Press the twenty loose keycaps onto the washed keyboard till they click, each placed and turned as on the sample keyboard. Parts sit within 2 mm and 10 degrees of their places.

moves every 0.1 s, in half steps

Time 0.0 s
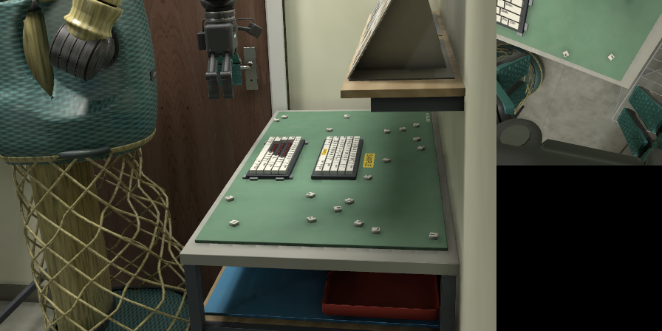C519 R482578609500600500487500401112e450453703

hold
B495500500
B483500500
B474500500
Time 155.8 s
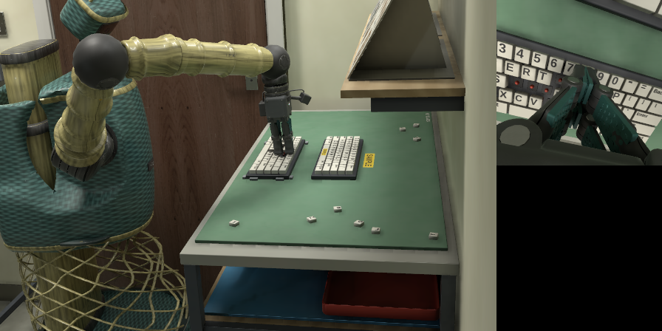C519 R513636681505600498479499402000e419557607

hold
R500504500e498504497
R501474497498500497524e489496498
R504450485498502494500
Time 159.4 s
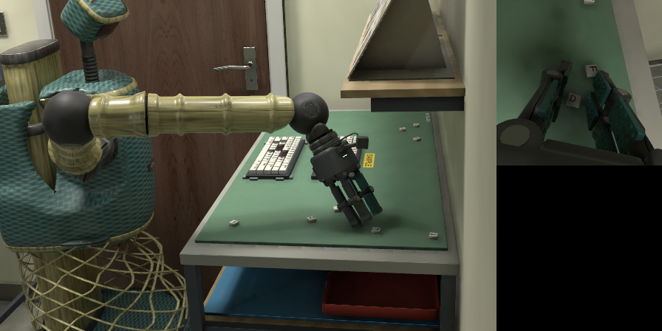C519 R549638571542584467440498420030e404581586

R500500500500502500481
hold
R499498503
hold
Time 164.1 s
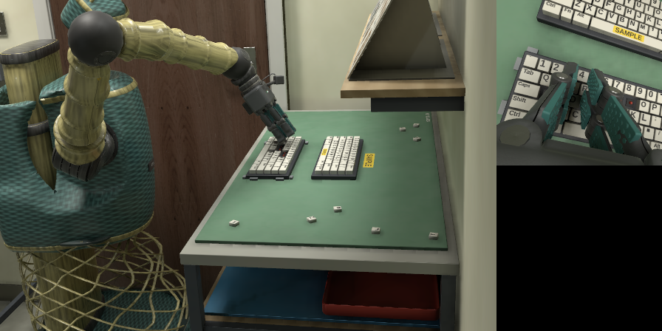C519 R515630700553584488479499402015e415546615

R502468511
R509480535e517484527
R514490563e540474550
R522502589e557466575
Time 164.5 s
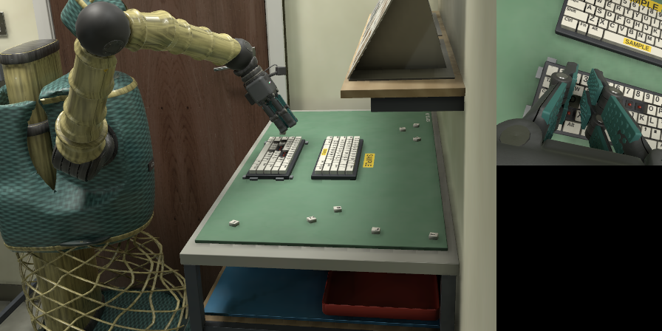C519 R518626709552584487479499402015e419542622

R525508604e565466591
R525520607e569474596
R523530603e569482593
R520534586e559490578
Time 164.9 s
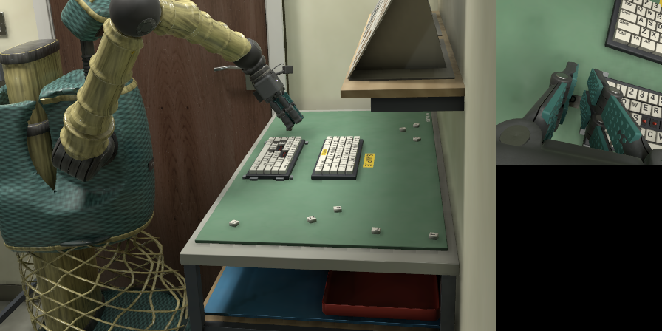C519 R523631731552584487478498402015e433535642

R514534563e545498559
R508530533e530504533
R504524512e516504513
R499516503e508504502
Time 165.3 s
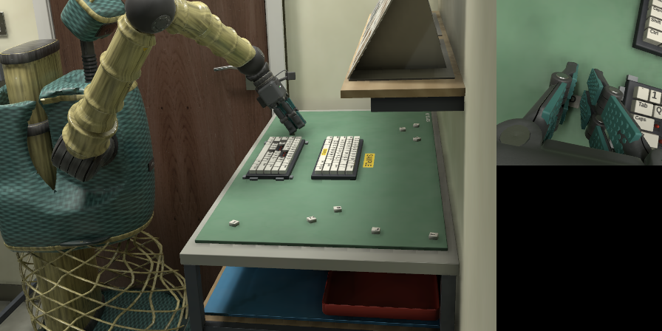C519 R525637738553584487479499402015e441535651

R500508500
hold
R500502500
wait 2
R500502500500500500514
hold
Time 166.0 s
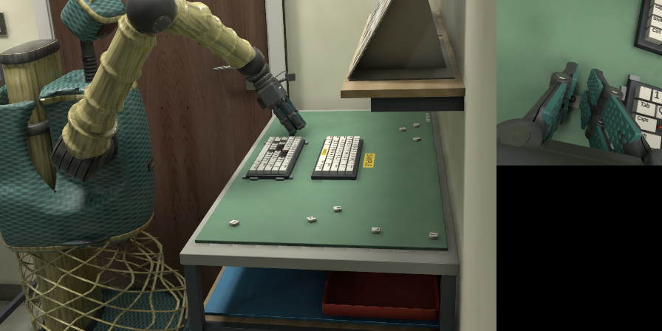C519 R525637738553584488479499402015e441536651

hold
hold
R500494500
R500482500
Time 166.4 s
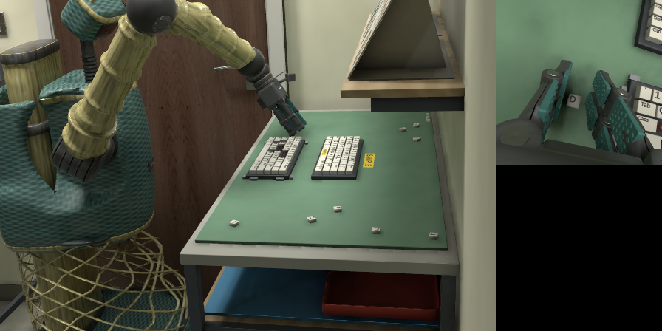C519 R525637738553584488479499402030e441536651

R500472500501500504500
R500468500503500515500
R504474499506500530500e518526473
R507480500509500545500e540546470
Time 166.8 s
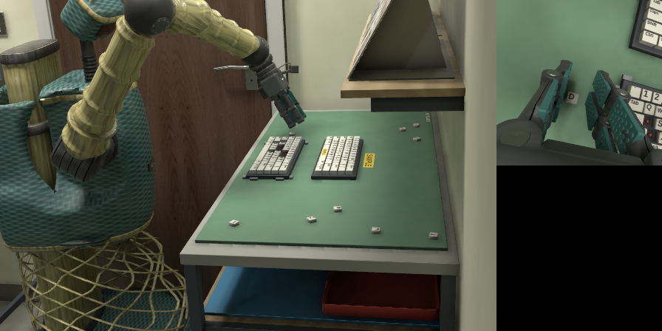C519 R525631738543590490479499402030e441537648

R507494500510500554500e555556474
R504508499511500555500
R503518501510500546500
R503518501507500532500
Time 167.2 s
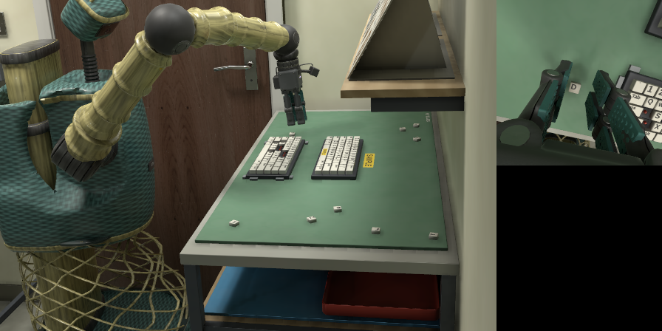C519 R526632738507600498479499402030e453549644

R500512500504500517500
R498506501
hold
hold
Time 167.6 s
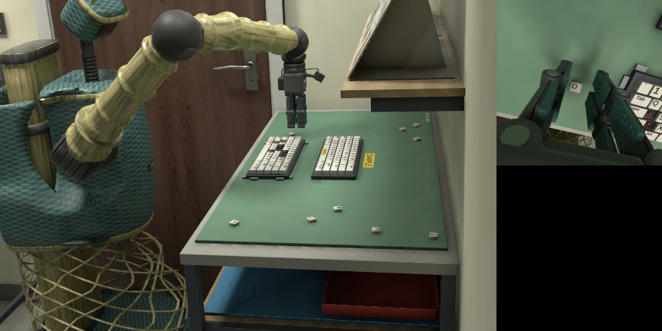C519 R526634738499600500479499402030e455551644

R500508500
R500518500500498500500
R501526502e512512499
R499526503e512512499
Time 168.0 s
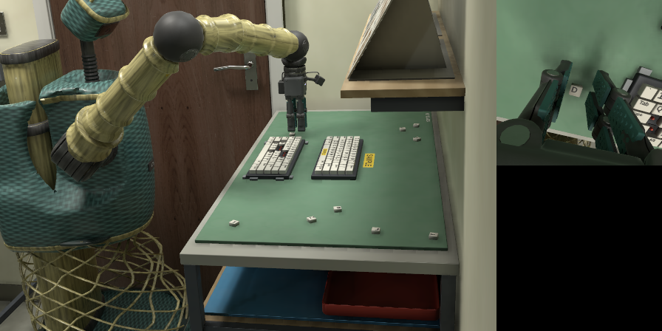C519 R526636738499600499480499402030e457552644

R498520501e507508500
R498512501e503504501
Re503502501
hold
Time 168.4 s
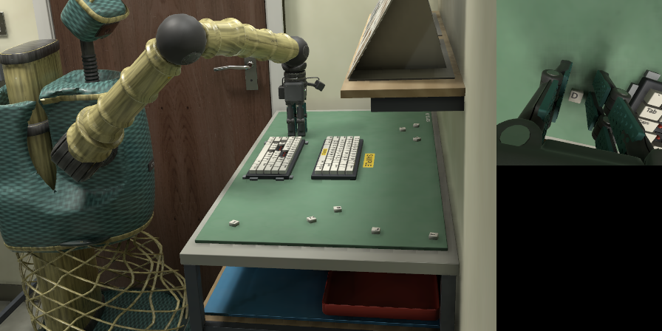C519 R526640738499600499480499402030e458554644

hold
R500500500500500500481
hold
hold
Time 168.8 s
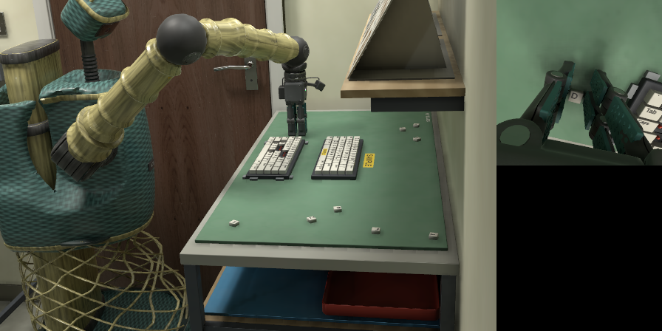C519 R526640738499600499480499402016e458554644

hold
hold
R500500500500500500494
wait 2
R499482498
R497464492
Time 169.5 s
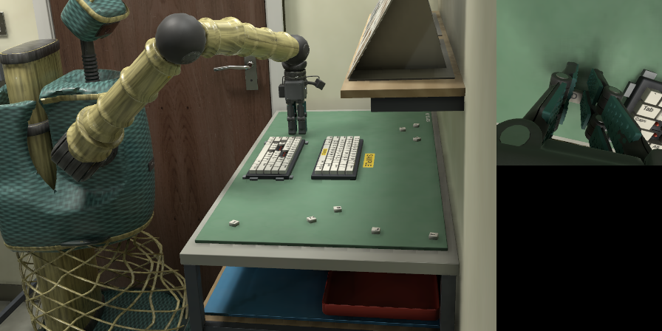C519 R526639738499600499480499402016e457553644

R490452468e472490473
R484452438e458496449
R479464405e445504427
R474480384e435514413
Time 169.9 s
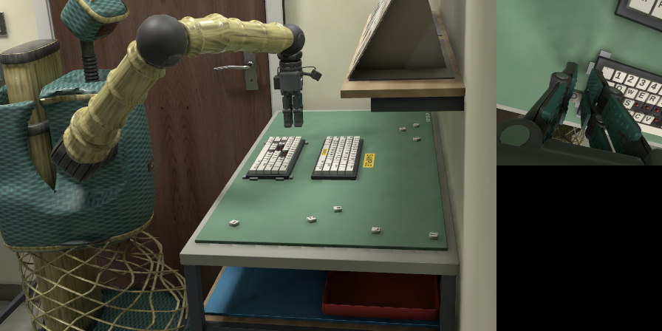C519 R522629722500600500480500402016e448552633

R473496383498502501500e437522412
R474510392e444526422
R480520419e459524441
R487526446e476522461
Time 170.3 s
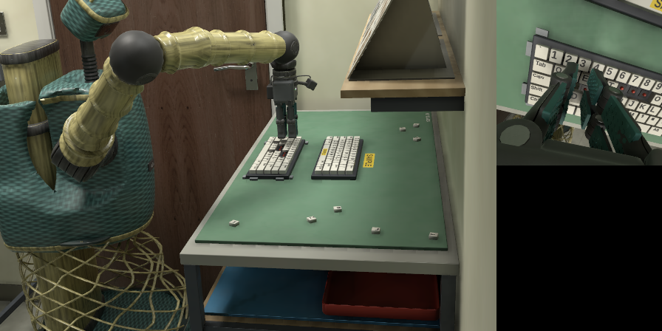C519 R517632702499600500479500402016e436558616

R495526475e492514481
R498520494
R500512500
R498508501
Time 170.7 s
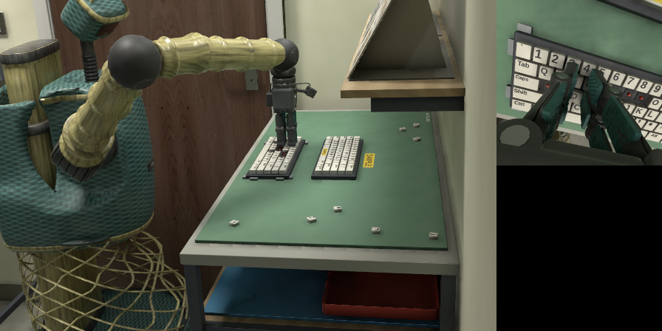C519 R517635699499600499479499402016e435560614

hold
hold
R501500502
hold
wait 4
